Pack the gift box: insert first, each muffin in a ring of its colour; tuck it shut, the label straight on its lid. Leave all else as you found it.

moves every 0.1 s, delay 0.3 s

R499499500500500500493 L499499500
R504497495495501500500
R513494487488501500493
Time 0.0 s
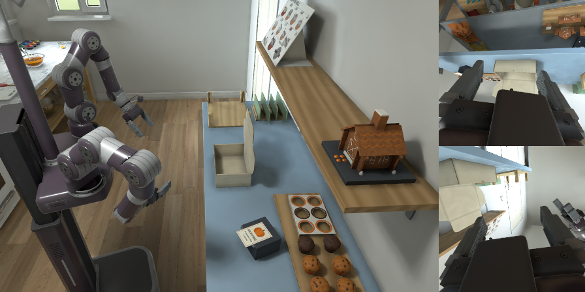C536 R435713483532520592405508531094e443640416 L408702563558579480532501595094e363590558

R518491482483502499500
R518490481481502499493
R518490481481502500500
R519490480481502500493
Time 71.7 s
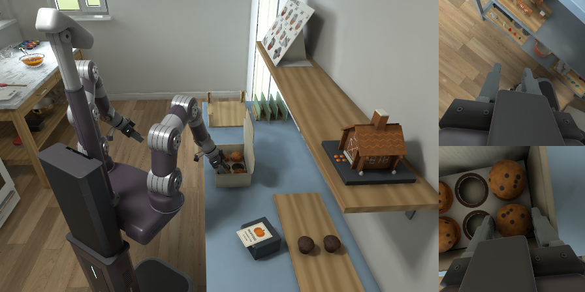C536 R508738529549587499506495400066e466633494 L395720572548582532556500417038e368610524

R519483460500508500500
R523491452500509500500
R525494448500509500500
R526495447500510500500
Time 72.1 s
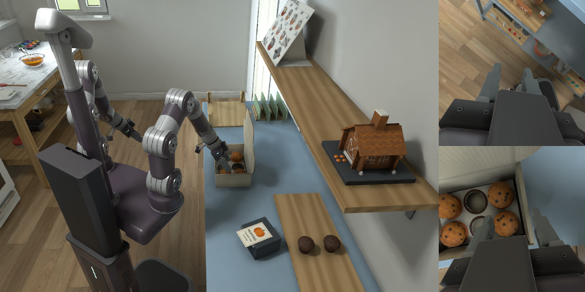C536 R511724520549587498503496400066e464621483 L395720572548582532555500417038e368610524

R527495448500510499500e510491481 Le500500499
R528496449500509499500e511493484
R530498452500509499503e512497485
R531499453500510499500
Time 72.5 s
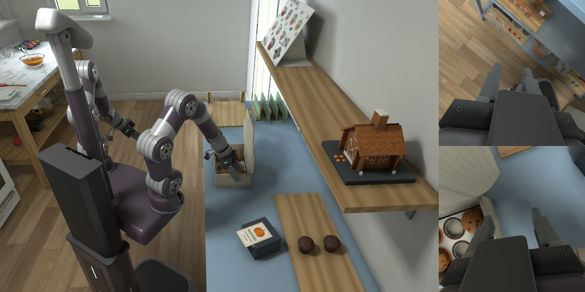C536 R524721497548587491488497401066e468616470 L395720572548582532555500417038e368610524

R532499455500510499500
R533500456500509499500
R535501456500509499500
R537502456500509500500
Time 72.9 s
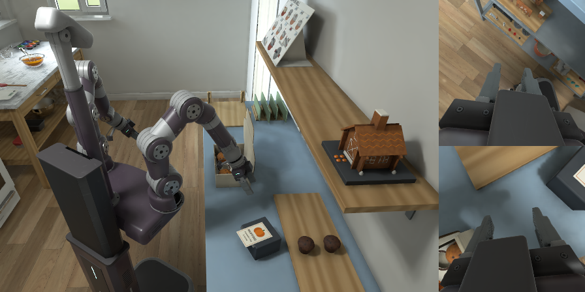C536 R535721479547587487476498403069e472616465 L395720572548582532555500417038e368610524

R536502456500509500500
R537502456500510499503
R536501457500510499504
R536501457500509499500
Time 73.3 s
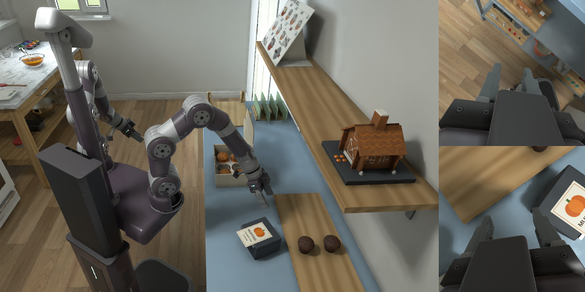C536 R550722461544588482464499407069e481617460 L395720572548582532555500417038e368610524

R536501457500509499500
R536502456500509499500
R534502459500508499500
R521500474499505499500
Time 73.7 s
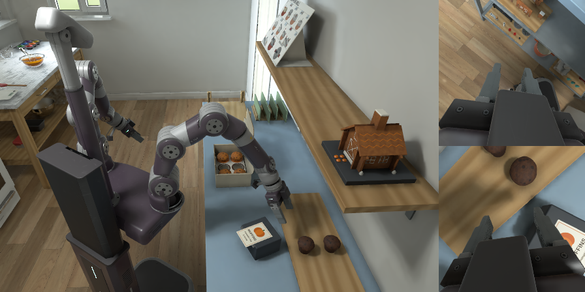C536 R566723443542588477452500413073e494621454 L395720572548582532555500417038e368610524

hold
hold
R499498500
R500501499
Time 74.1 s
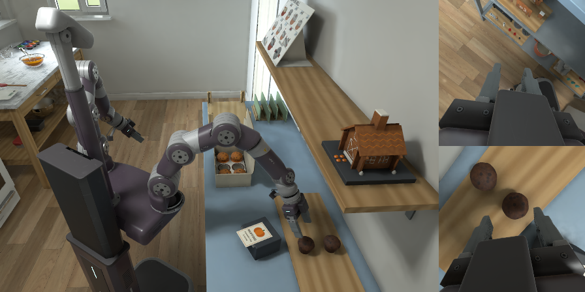C536 R577725430539588473444500417073e504626448 L395720572548582532555500417038e368610524

R503514494500501500500
R506526489500502500500
R507530488
R507527490
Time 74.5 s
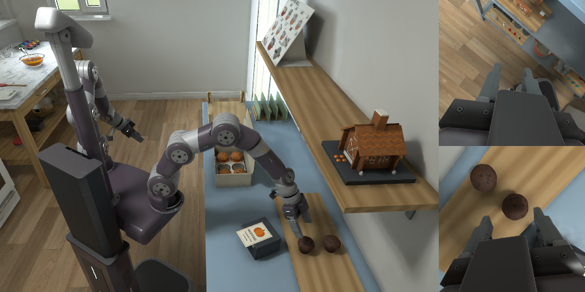C536 R577725429540587472443500418073e504627448 L395720572548582532556500417038e368610524

R506524492
R505521495500500499497
R504512497
R501505498500500500497
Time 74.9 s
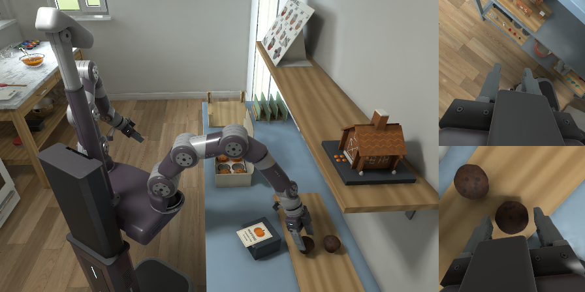C536 R581737425539588472442499419073e510636445 L395720572548582532555500417038e368610524

hold
R499499500500500500497
hold
R499499500500500500497
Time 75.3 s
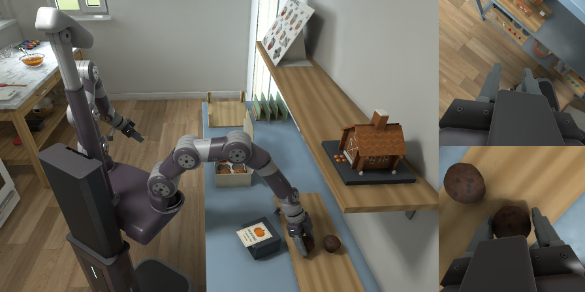C536 R582743424539588472442500419067e513641444 L395720572548582532556500417038e368610524

hold
R498496500
R497480499
R495462500500500499497
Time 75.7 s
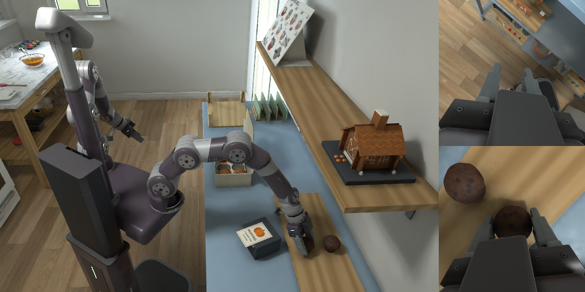C536 R582743424539588472442500419062e513641444 L395720572548582532556500417038e368610524

R493455502500500499496
R489459506500500500509
R480471517500497501497
R471484529500494500500
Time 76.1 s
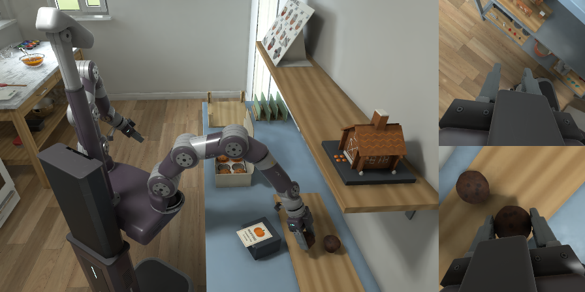C536 R581733424540587472442500419060e510635444 L395720572548582532556500417038e368610524

R465492537500493500500e475479515 Le500500499
R462495541500492500500
R461497542501492501500
R460499541501492501500
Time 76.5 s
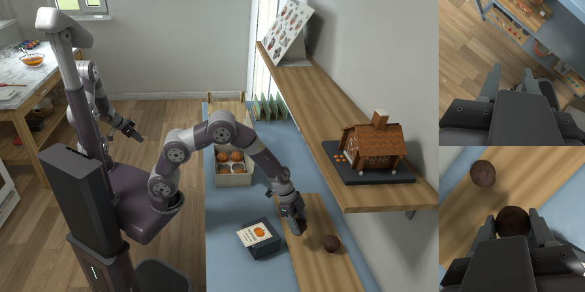C536 R572722432542587474447500415058e500624448 L395720572548582532556500417038e368610524

R460499541501492501497
R460498541500492501496
R460498541500492500509
R461499542501492500497
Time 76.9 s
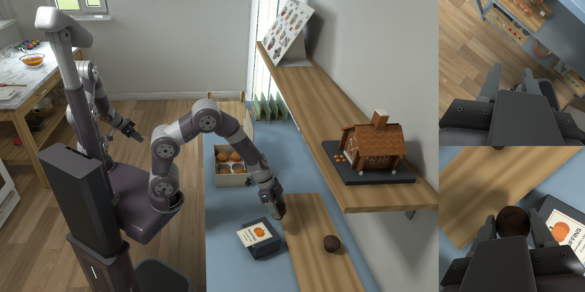C536 R556721450544587479457500410057e488618455 L395720572548582532556500417038e368610523

R463499542501492501500
R467499544501492501500
R472499546501492501496
R476500547501492501509
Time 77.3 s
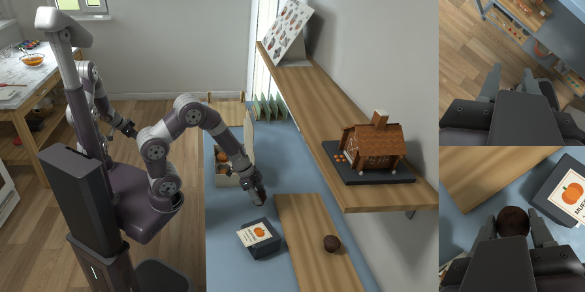C536 R539720468547587484468500405055e474616460 L395720572548582532556500417038e368610523

R480500550501492501500
R485500552501492501500
R490500554500492501497
R494500555500492501509
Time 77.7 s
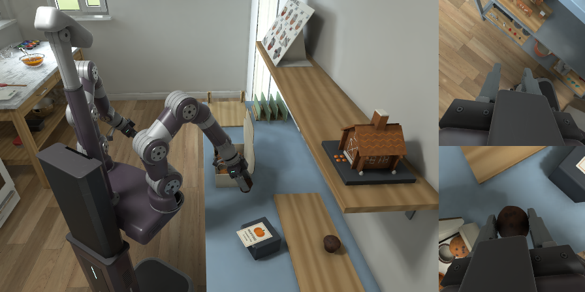C536 R528720487548587489479500402053e468616465 L395720572548582532556500417038e368610523

R496500557501492500500
R498500558502492500500
R499500557501491500500
R499500557501491500500
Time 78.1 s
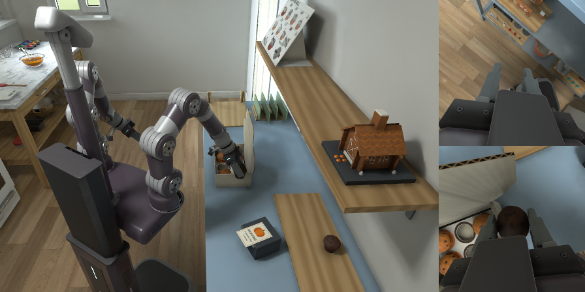C536 R524720510548587494489499401054e469618475 L395720572548582532556500417038e368610523

R499500557501492500500
R499499554501492500500
R499499534
R499499512
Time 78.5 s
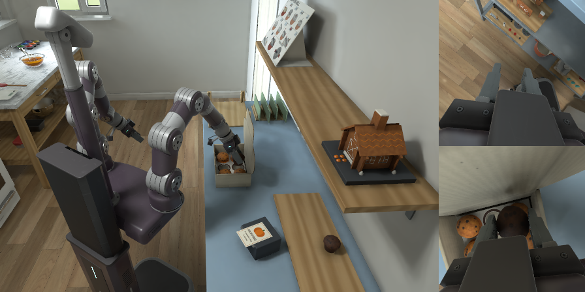C536 R524721534548587500501499400054e471623488 L395720572548582532556500417038e368610523

hold
R499498499501499500500
hold
hold
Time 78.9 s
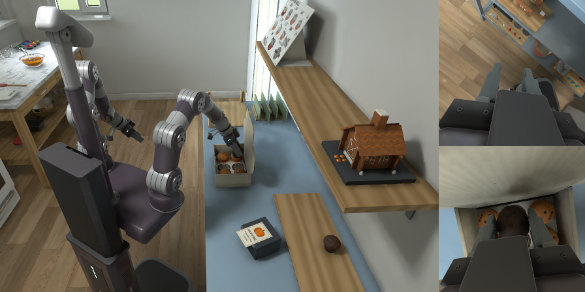C536 R524721546548587503506499400054e472628496 L395720572548582532556500417038e368610523

R503510499
R505521499
R504531499
R501535499
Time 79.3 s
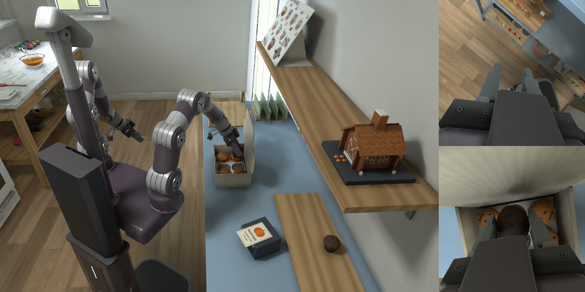C536 R524721547548587504507500400054e472627496 L395720572548582532556500417038e368610523

R500531499
R499525499
R499518499
R499513499500500500512
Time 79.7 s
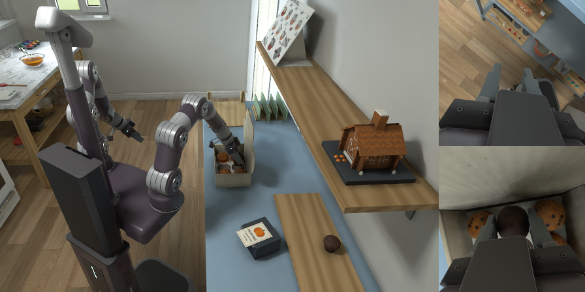C536 R525735547548588503507499400054e475635500 L395720572548582532556500417038e368610523

R500506499
hold
hold
hold
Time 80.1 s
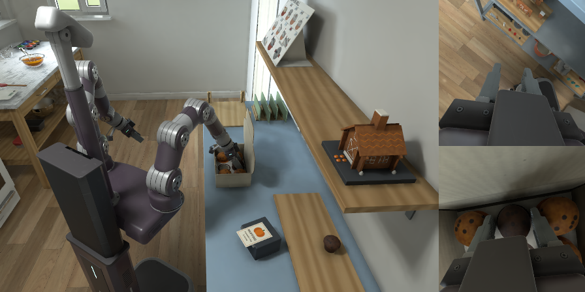C536 R525742547548587503507500400064e476641503 L395720572548582532556500417038e368610523

hold
R499483499
R498466498
R496457492
R494459483500501500500
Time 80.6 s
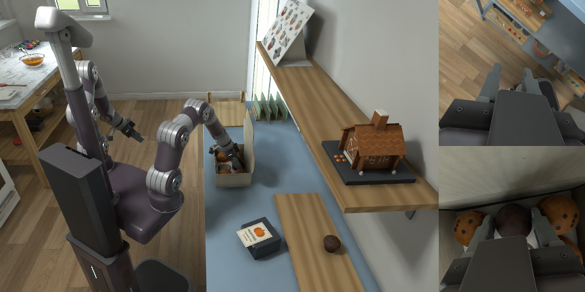C536 R525742546548588503507500400066e476641503 L395720572548582532556500417038e368610524

R496471469500504500500
R499485455500506500500
R501492446499507500500
R502495443499507500500
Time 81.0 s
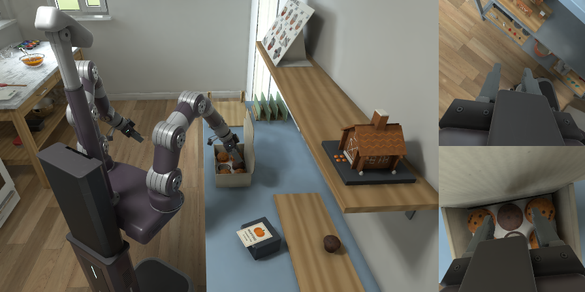C536 R523725542549587504506500400066e473630496 L395720572548582532556500417038e368610523

R502495442499507500500
R501495442500508500500
R503496443500508500500
R506496444499507500500e499488476 Le500500499
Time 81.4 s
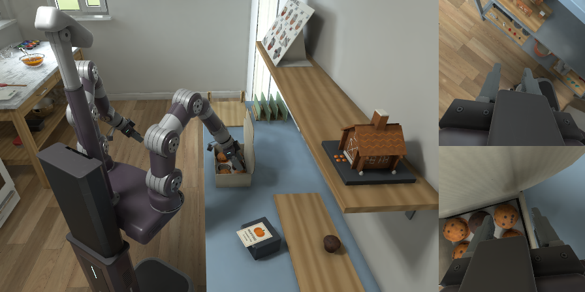C536 R524723520549587499497500400066e470622483 L395720572548582532555500417038e368610524

R511497447499507500500e504487482 Le500500498
R516497451499507500500e507491484 Le500500498
R522498453499507500500e509496485
R526499456499508500503
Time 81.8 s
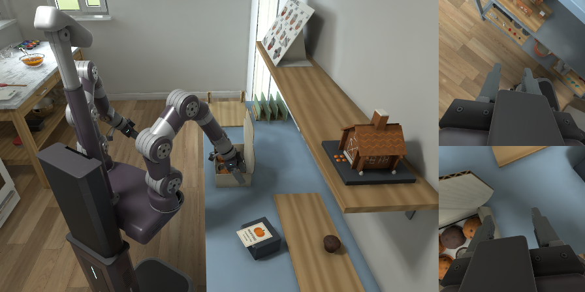C536 R526721496548587494487501401066e468617470 L395720572548582532555500417038e368610523

R532500459499508500500
R537500462499507499500
R541500464499507499500
R544500466499507499500
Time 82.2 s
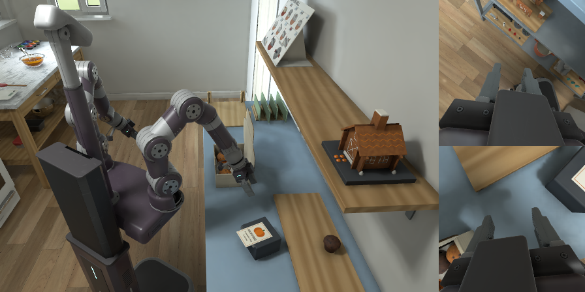C536 R536721477547588489477500403069e472614464 L395720572548582532555500417038e368611523

R546501467499507499500
R546501467500507499500
R545500466500507499503
R545500466499507499500
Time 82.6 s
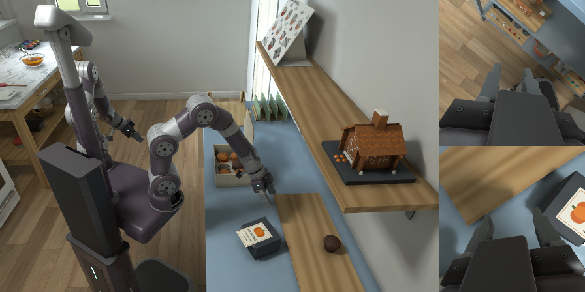C536 R554722463545588484467500406069e484617461 L395720572548582532555500417038e368611523

R546500467499507499500
R546500467500506499500
R545501467500506499500
R545501467500507499500
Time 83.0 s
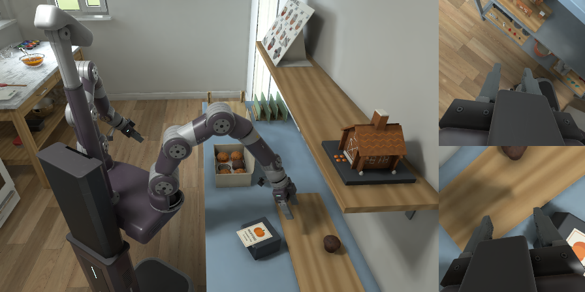C536 R573723449543588479458500409072e499622456 L395720572548582532555500417038e368611523

R545500467499507499503
R542500470499506499500
R526499481
hold
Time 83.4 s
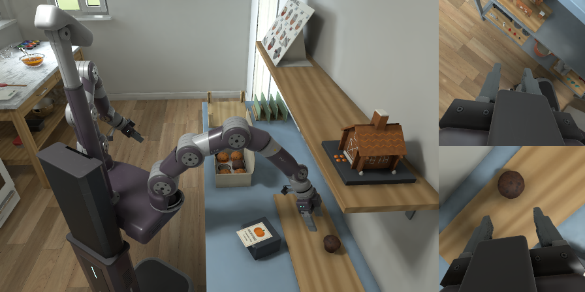C536 R593724435541588476449500414072e512632450 L395720572548582532555500417038e368611523

R500497499
hold
hold
hold
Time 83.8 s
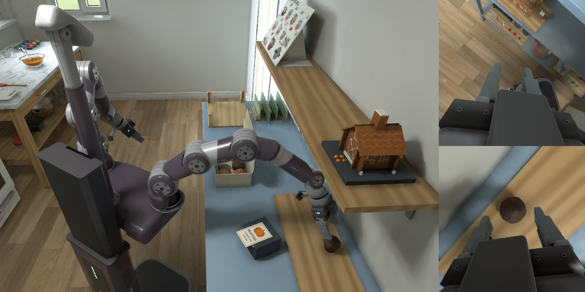C536 R602724429540588473445500416075e518641447 L395720572548582532556500417038e368611523

R502514497
R505527495
R506531494
R506527494
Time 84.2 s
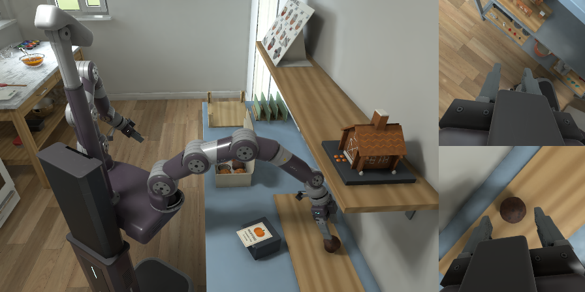C536 R603726428540587473445500416075e519642447 L395720572548582532555500417038e368611523

R506523495
R506519495500501499497
R503511497500501499496
R501504498
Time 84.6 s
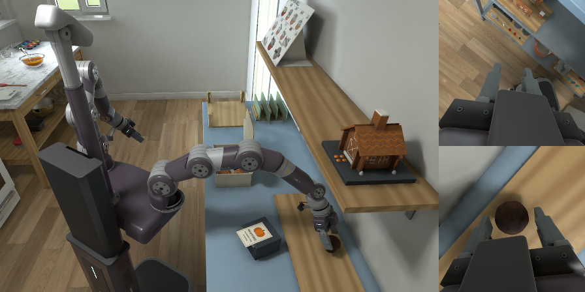C536 R606738426540588473445499416075e523650445 L395720572548582532555500417038e368611523

R500500499500499500497
R499499500
R499498500500500499497
hold
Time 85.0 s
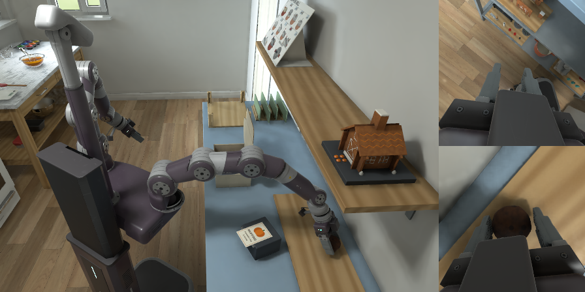C536 R607743425540587473445500417068e525656445 L395720572548582532556500417038e368611523

R499499500500500500497
hold
R498499500500500500497
hold
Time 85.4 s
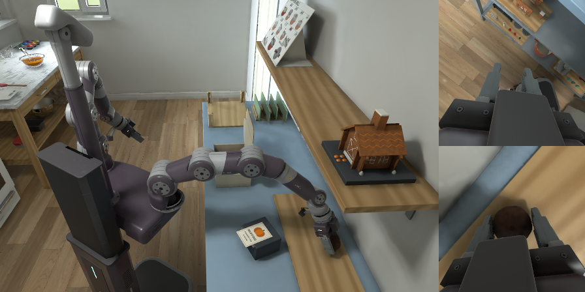C536 R608743425541587473445500416062e525656445 L395720572548582532556500417038e368611523

hold
R499499500
hold
R498489500500500500497
R496471500500500500496
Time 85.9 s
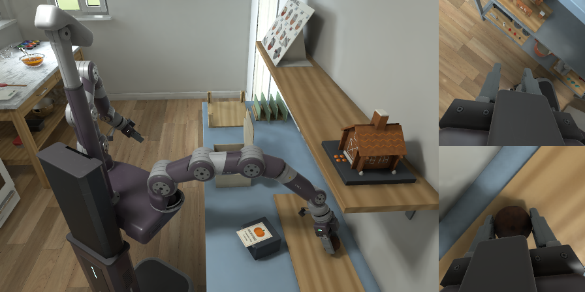C536 R607743425541587473445500416060e525656445 L395720572548582532556500417038e368611523

R494458500500500500509
R491456501500500500497
R484464508500499500500
R473477517500497500500
R463488525500495500500
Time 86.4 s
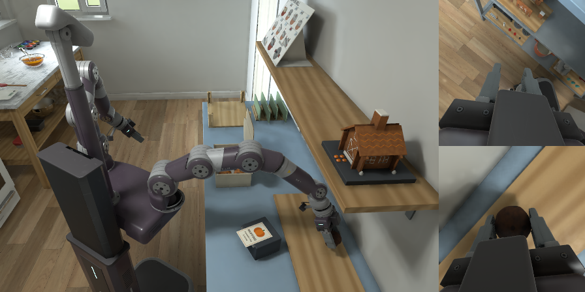C536 R606733425541587473445500416057e522649445 L395720572548582532556500417038e368611523

R458494530500494501500
R455496531500494501500
R454497532501494501500
R454498532501494501497
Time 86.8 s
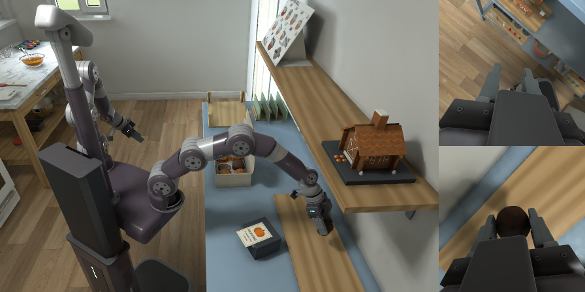C536 R596723432543587475449500414056e514634448 L395720572548582532556500417038e368611523

R454498532500494501496
R454499532500494501509
R454499532500494501497
R454499532500493501500
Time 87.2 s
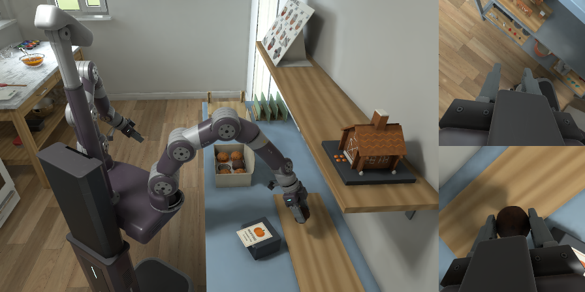C536 R577721445544587479457500410055e502624454 L395720572548582532556500417038e368611523

R454498531501493501509
R454499532501494501500
R455499532500494501500
R457499534500493501500
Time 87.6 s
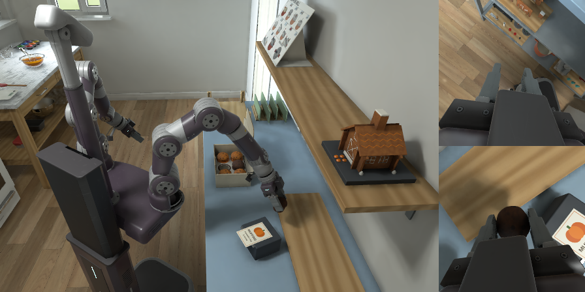C536 R558721459546587483466499406054e488619459 L395720572548582532556500417038e368611523

R460499535501494501500
R463500537501494501500
R467500540501493501500
R470500543500493501500
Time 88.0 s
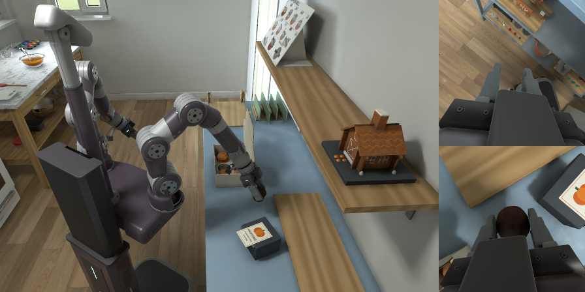C536 R540720473548587487475499403054e473616461 L395720572548582532556500417038e368611523

R474500546500494501500
R477501548501493501500
R480501550501493500500
R483500552501493500500
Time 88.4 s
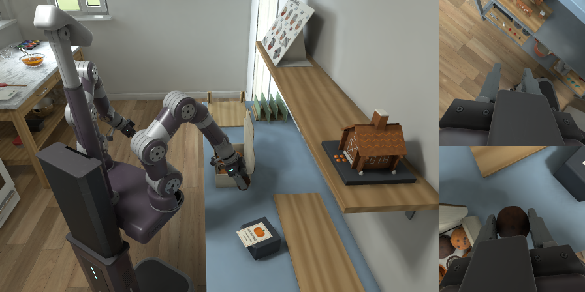C536 R525720490548587492484499401054e466616465 L395720572548582532556500417038e368611523

R484500553501493501500
R484500553501493501500
R484500554501493500500
R484500554501493500500
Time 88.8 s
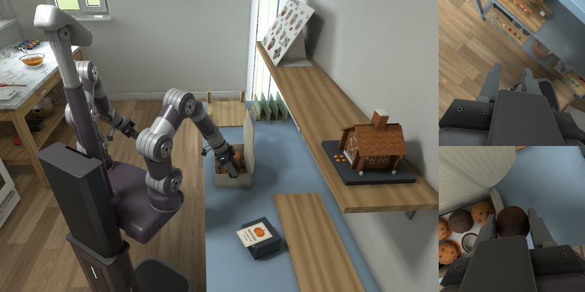C536 R517720511549587496493499400054e465618475 L395720572548582532556500417038e368611523

R484501553501494500500
R488500541501495500500
R494499520
hold
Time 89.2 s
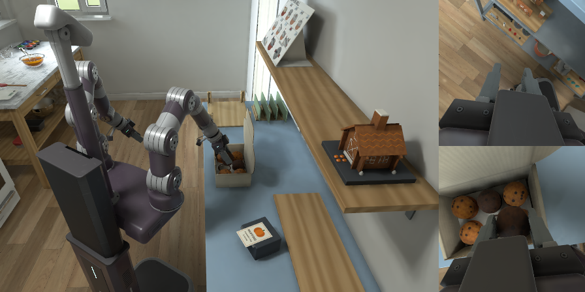C536 R510720534549587501502499400054e464622488 L395720572548582532556500417038e368611523

hold
hold
hold
hold
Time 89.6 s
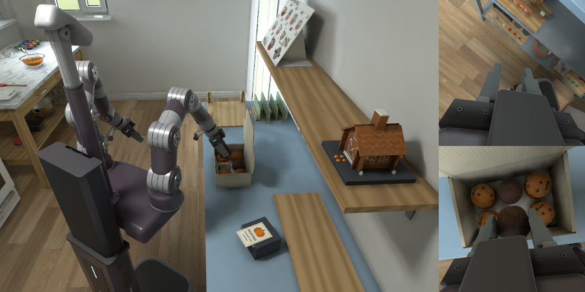C536 R507721545549587503507500400054e463625493 L395720572548582532556500417038e368610523

R500500500
hold
hold
hold
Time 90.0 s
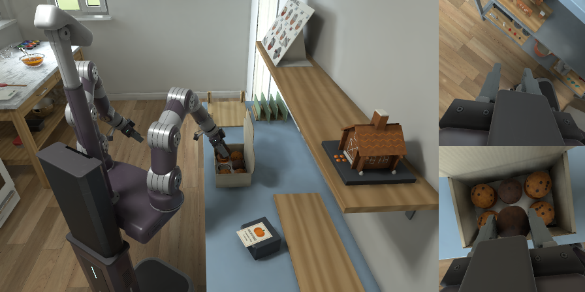C536 R507721545549587503507500400054e463625494 L395720572548582532556500417038e368611523

R501510499
R502522499
R501531499
R500535500
R500532499
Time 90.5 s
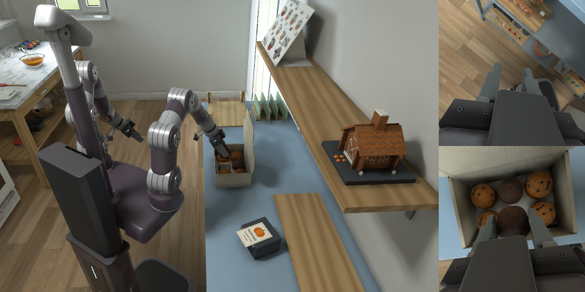C536 R507723545549587503507500400054e463626495 L395720572548582532556500417038e368611523

R499525498
R499518498
R500513499500500500512
R500506499
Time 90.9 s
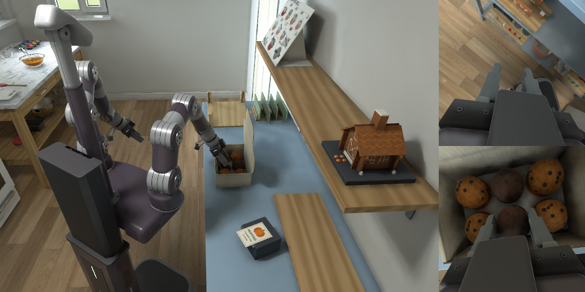C536 R508737545549587503507500400054e465635500 L395720572548582532556500417038e368611523

hold
hold
hold
hold
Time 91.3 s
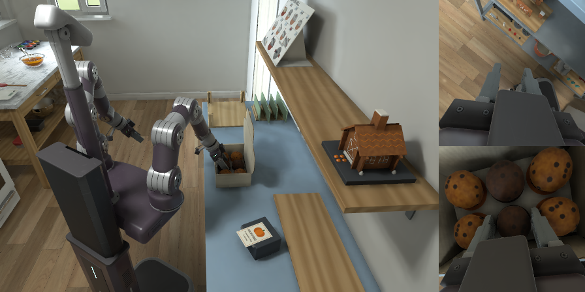C536 R508742545549587503507500400065e466638502 L395720572548582532556500417038e368610523

hold
R500486499 L511492515503506497500
R500472499 L522485531506512493497
R500461500 L526483535506514491500
R500459501501498500497 L525482532507515491500
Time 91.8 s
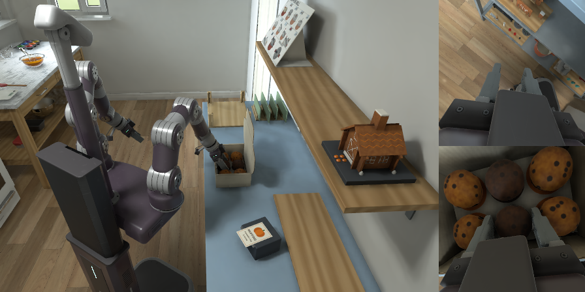C536 R507742545549587503507500400066e466637501 L395720573549581532555500416038e368611525

R503470509504493500497 L525482528506516492500
R506486518506487500500 L524484524506516493500
R507493522507484500500 L523486522505517493500
R505494521507483500500 L522488520504517494500
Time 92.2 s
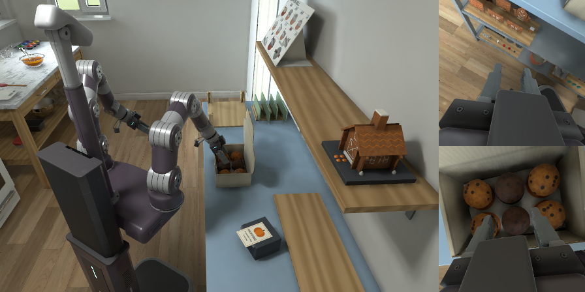C536 R507729546549587505508501400063e464629496 L405714586562573527538502408035e368613533

R503492519508483499500 L519490516503517495500
R501491518508483499497 L517491513502518496497
R500490517507484499500 L514493510502518498500
R499490516507484499500 L512496509501518499500
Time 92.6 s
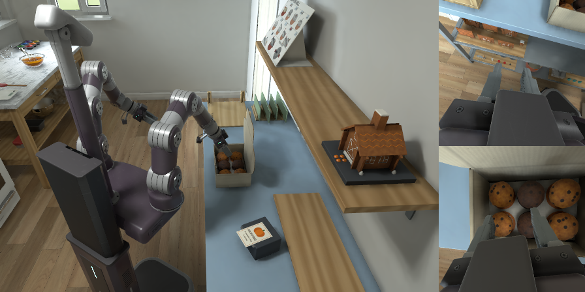C536 R510724554545586523529510405063e466627494 L414709597574566515515506401035e370618543

R497489515507483499500 L509499507500518500500
R496489514507483499497 L506501505500518501500
R495489513507483499500 L503503503499517503500
R494488511507482499500 L500505502499517504500
